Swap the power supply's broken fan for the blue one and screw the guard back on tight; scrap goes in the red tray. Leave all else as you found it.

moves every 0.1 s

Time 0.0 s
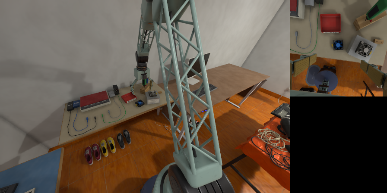C539 R492645443500600500589500545176e513477362

R500500500500500500460
R500497506500502500460
R501491515500506500460
R502486530500511500460
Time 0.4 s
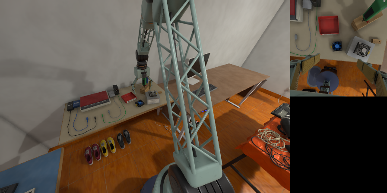C539 R493642447500600500592500540148e514477363

R502483544500517500460
R502483555500521500460
R503484559500522500460
R504485562501523500460
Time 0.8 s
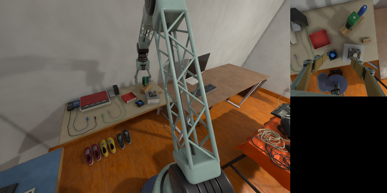C539 R494635467500600499599500514111e515485372

R504486563502523500462
R503487563502523500500
R503490563502524500500
R504494562502523500500
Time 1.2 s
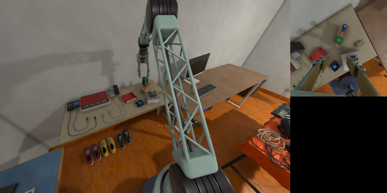C539 R496629496500600498597499475073e515501387

R503497559502522500500
R502502546503518500500
R501508530503511500500
R501508515503505500500
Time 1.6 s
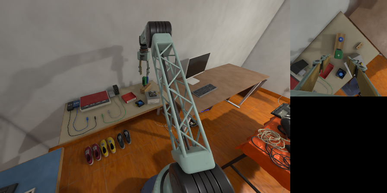C539 R497630513500600498589499455073e516520401

R501506508503503500500
R500502504
R500499502
hold
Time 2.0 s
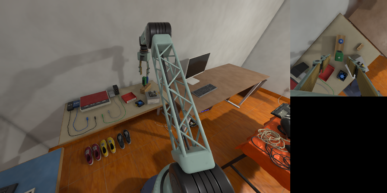C539 R497631515500600500588500453073e516521401

hold
R500502500500500500500
R501512500
R502524500
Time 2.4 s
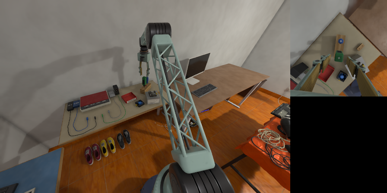C539 R497634515500600500588500453073e516521401

R501537500
R500545500
R500550500
R500549501
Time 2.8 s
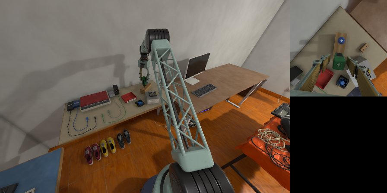C539 R497651515500600499588500453073e515528405

R500544500
R499537500
R497523501
R494513503
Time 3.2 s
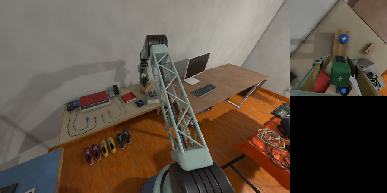C539 R496667515500600500588500453073e514535408

R491505505
R490501505
R493500504
hold
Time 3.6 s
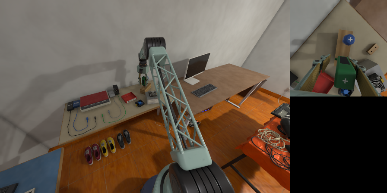C539 R494668517500600500588499453073e513538410

hold
hold
hold
R505497497
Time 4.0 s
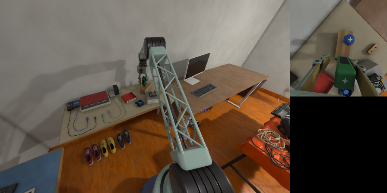C539 R493668517500600500588500453073e513538410

R510494494
R510489494
R506487497
R503491498
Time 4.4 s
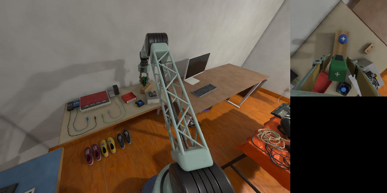C539 R497663515500600501588500453073e515533407

hold
hold
hold
hold
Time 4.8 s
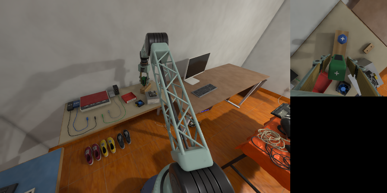C539 R497663515500600500588500453073e515532407

R500500500500501500460
R500500500500501500460
R500500500500500500460
hold
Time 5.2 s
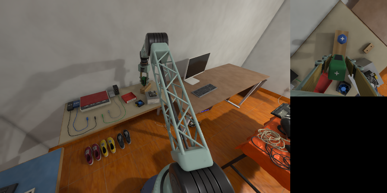C539 R497663515500600500588500453056e515532407

R500500500500500500460
R500500500500500500460
R500500500500500500490
R500500500500500500490
R500493500500500500490
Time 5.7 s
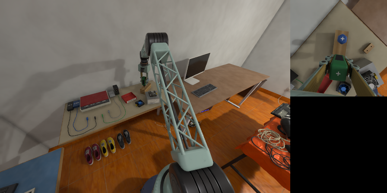C539 R497663515500600500588500453042e515532407

R500480500
R500464500
R500451500
R504452497
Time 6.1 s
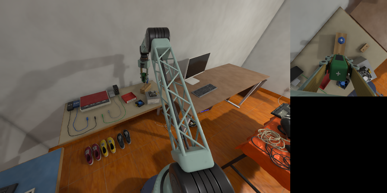C539 R497648514500600501588501453042e515526404

R509459491
R518467481
R529471468
R538473459
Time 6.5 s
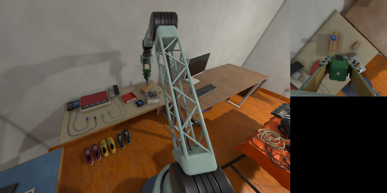C539 R506635504500600502588501453042e520511395

R542477456
R542485456
R540493458
R532501466
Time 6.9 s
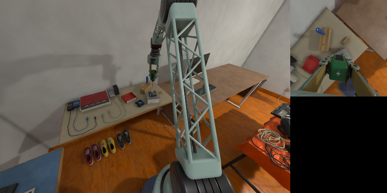C539 R522629488499600503588502453042e530492381

R520507479
R510509490
R504507496
R502503498
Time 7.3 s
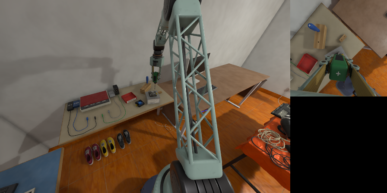C539 R528633482500600500588500453042e533489379

hold
hold
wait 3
R499501500
R499506501
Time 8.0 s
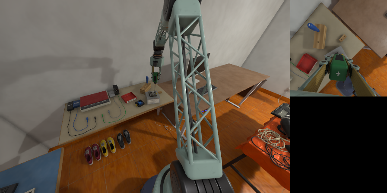C539 R528633482500600500588500453042e533490379

R499510501
R499511500
R500509499
R500508500
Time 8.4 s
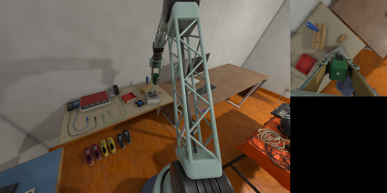C539 R528636482500600500588500453042e533491381

R500508500
hold
hold
R500507500
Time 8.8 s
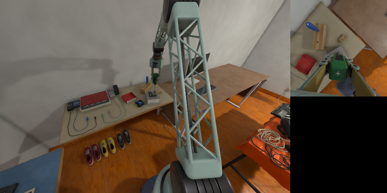C539 R528636482500600500588500453042e533491381

hold
hold
hold
hold
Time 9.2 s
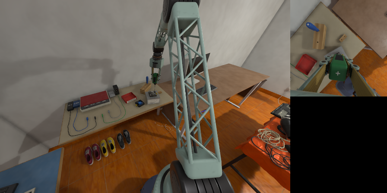C539 R528636482500600500588500453042e533491381

hold
hold
hold
R500508499
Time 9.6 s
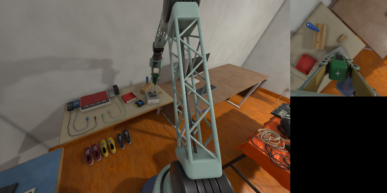C539 R528636482500600501588500453042e533491381

R500507499
hold
hold
R500508499
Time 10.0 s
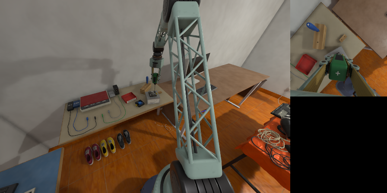C539 R528636482500600501588500452042e533491380

hold
hold
hold
hold
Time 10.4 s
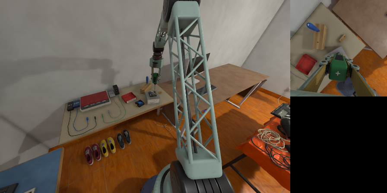C539 R528636482500600501588500453041e533491380

R500508500
hold
hold
R500508499
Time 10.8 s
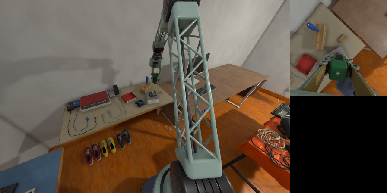C539 R528635482500600500588500453041e533491381

hold
hold
hold
hold
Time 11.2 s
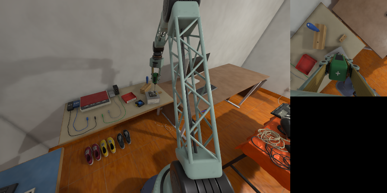C539 R528635482500600501588500453041e533491380

hold
hold
hold
hold
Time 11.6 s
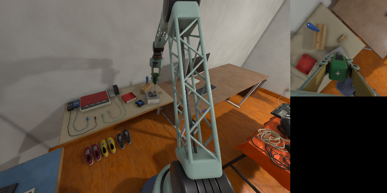C539 R528635482500600501588500453041e533491380

hold
hold
hold
hold
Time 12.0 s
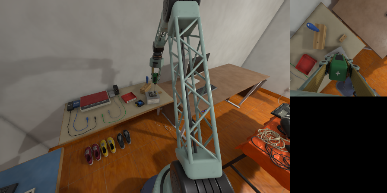C539 R528635482500600501588500453041e533491380

hold
hold
hold
hold
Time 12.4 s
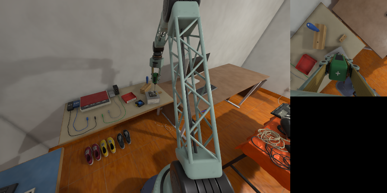C539 R528635482500600501588500453041e533491380

hold
hold
hold
hold
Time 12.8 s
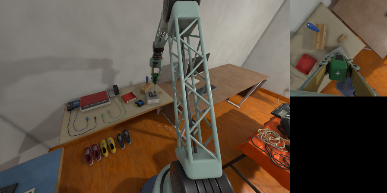C539 R528635482500600501588500453041e533491380

hold
hold
hold
hold
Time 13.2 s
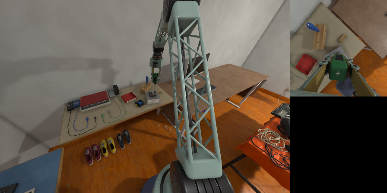C539 R528635482500600501588500453041e533491380

hold
hold
hold
hold
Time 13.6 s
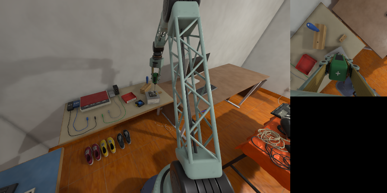C539 R528635482500600501588500453041e533491380

hold
hold
hold
hold
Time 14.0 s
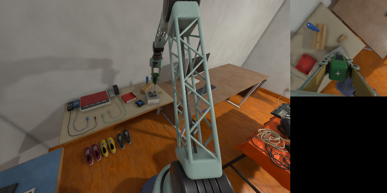C539 R528636482500600501588500453042e533491380

hold
hold
hold
hold
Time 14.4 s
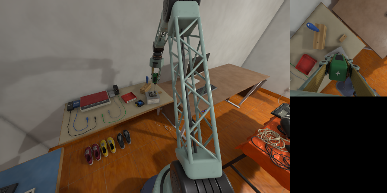C539 R528636482500600501588500453041e533491380

hold
hold
hold
hold
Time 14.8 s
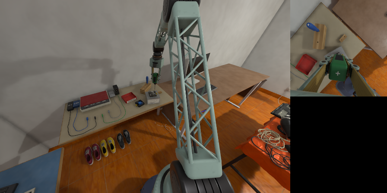C539 R528636482500600501588500453041e533491380

hold
hold
hold
hold
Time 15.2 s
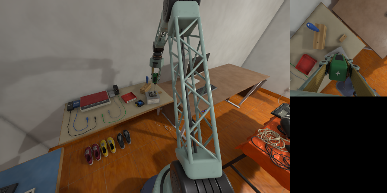C539 R528636482500600501588500453041e533491380

hold
hold
hold
hold
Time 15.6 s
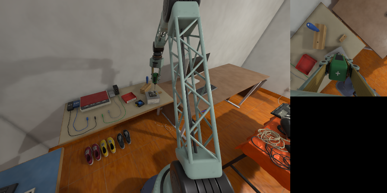C539 R528636482500600501588500453041e533491380

hold
R500495499
R498484497
R490475485
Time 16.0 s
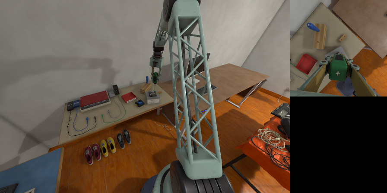C539 R527633481500600500588500453041e533490379

R480477471
R472490461
R471502459
R479511470
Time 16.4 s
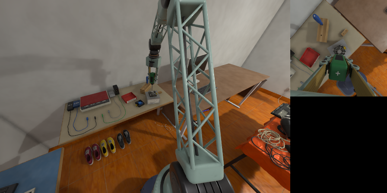C539 R517629467500600502588501453041e527479367

R490513483
R497511494
R499506498
R499501499
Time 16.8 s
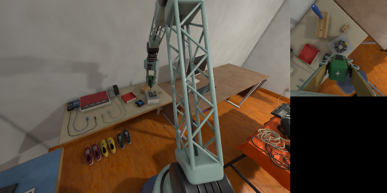C539 R514633462500600500588500453041e526479367

hold
hold
hold
hold
R500501500
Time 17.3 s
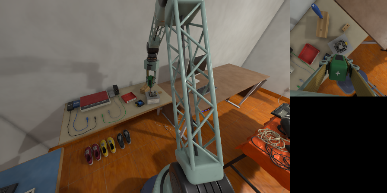C539 R514633462500600500588500453041e526479367

R500505501
R500509501
R500511500
R500509500
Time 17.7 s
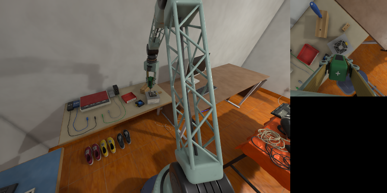C539 R514637463500600500588500453041e525481369

R499508499
hold
hold
R500507500
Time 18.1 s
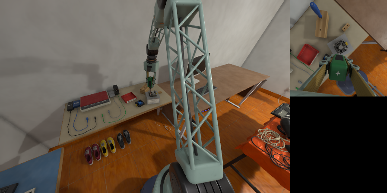C539 R514636463501600501588500452041e525481369

hold
R500506500
hold
R499507499
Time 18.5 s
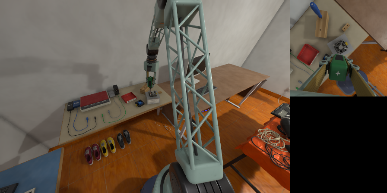C539 R514636463501600501588500452041e525481369

hold
hold
R500507500
hold
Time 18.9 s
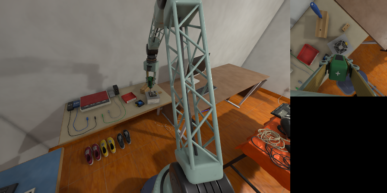C539 R514636463501600500588500452041e525481369

hold
hold
R499507500
hold
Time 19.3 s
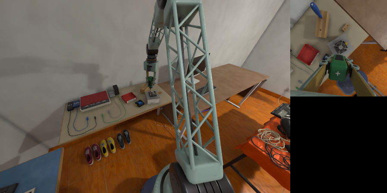C539 R514636463501600501588500452041e525481369

hold
hold
hold
R500507499
